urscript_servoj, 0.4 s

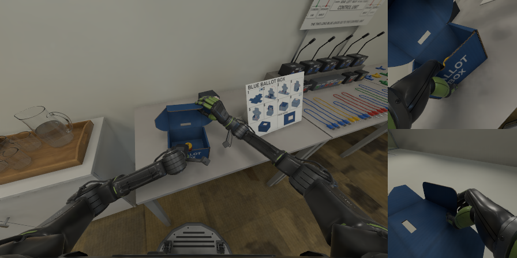R joints 48 29 -59 69 15 48 32, 595 -28 203, 56 82 -12, -12 22 97, 21, tips 20 38 121, 20 77 126, 3 71 125, -12 71 122, -28 72 109. L joints 35 23 -63 118 5 -94 64, 427 43 16, 7 0 -100, -100 3 -7, 0, tips 16 -40 124, 21 -53 125, 4 -50 124, -12 -48 121, -27 -49 108. Torso joints 361. Base. Head 0 46. Camera 99 -1 571, 69 0 -72, 0 -100 0
servoj([0.8350, 0.5088, -1.0352, 1.2077, 0.2531, 0.8304, 0.5524]) # right
rq_move(198) # right
set_thumb([0.020, 0.038, 0.121]) # right
set_index([0.020, 0.077, 0.126]) # right
set_middle([0.003, 0.071, 0.125]) # right
set_ring([-0.012, 0.071, 0.122]) # right
set_little([-0.028, 0.072, 0.109]) # right
servoj([0.6087, 0.4031, -1.0924, 2.0576, 0.0947, -1.6346, 1.1179]) # left
rq_move(255) # left
set_thumb([0.016, -0.040, 0.124]) # left
set_index([0.021, -0.053, 0.125]) # left
set_middle([0.004, -0.050, 0.124]) # left
set_ring([-0.012, -0.048, 0.121]) # left
set_little([-0.027, -0.049, 0.108]) # left
set_torso([0.361])
set_base([0.000, 0.000, 0.0000])
set_head([-0.0009, 0.8034])

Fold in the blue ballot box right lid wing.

servoj([0.8350, 0.5049, -1.0434, 1.1934, 0.2464, 0.8342, 0.5540]) # right
rq_move(131) # right
set_thumb([0.012, 0.005, 0.124]) # right
set_index([0.021, 0.062, 0.124]) # right
set_middle([0.004, 0.070, 0.125]) # right
set_ring([-0.012, 0.071, 0.121]) # right
set_little([-0.028, 0.071, 0.109]) # right
servoj([0.5965, 0.4061, -1.1053, 2.0413, 0.0945, -1.6238, 1.1172]) # left
set_thumb([0.021, -0.079, 0.100]) # left
set_index([0.019, -0.033, 0.115]) # left
set_middle([0.005, -0.041, 0.119]) # left
set_ring([-0.012, -0.046, 0.119]) # left
set_little([-0.027, -0.049, 0.109]) # left
set_base([0.000, 0.000, -0.0001])
set_head([-0.0039, 0.8027])
